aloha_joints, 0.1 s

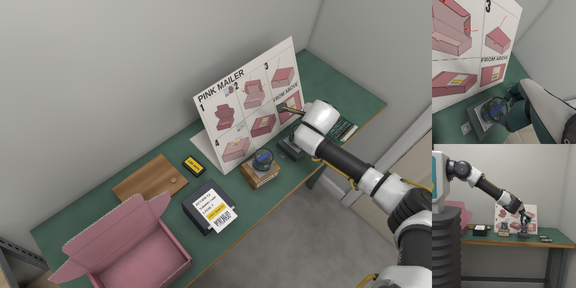R joints -8 59 85 24 -62 70, 370 -657 935, 0 0 -100, 46 -89 0, 6, tips 16 31 122, 16 59 123, 6 44 73, -10 40 65, -21 39 59. Torso joints 450. Base. Camera 163 -41 1738, 38 -39 -84, -70 -71 1
[-0.146, 1.034, 1.479, 0.427, -1.087, 1.230, 0.06, 0.016, 0.031, 0.122, 0.016, 0.059, 0.123, 0.006, 0.044, 0.073, -0.010, 0.040, 0.065, -0.021, 0.039, 0.059, 0.450, 0.000, 0.000, 0.000]

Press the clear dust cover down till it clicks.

[-0.130, 1.013, 1.461, 0.412, -1.084, 1.214, 0.17, 0.015, 0.024, 0.124, 0.015, 0.069, 0.125, 0.006, 0.043, 0.074, -0.010, 0.040, 0.066, -0.021, 0.039, 0.060, 0.450, 0.000, 0.000, 0.000]
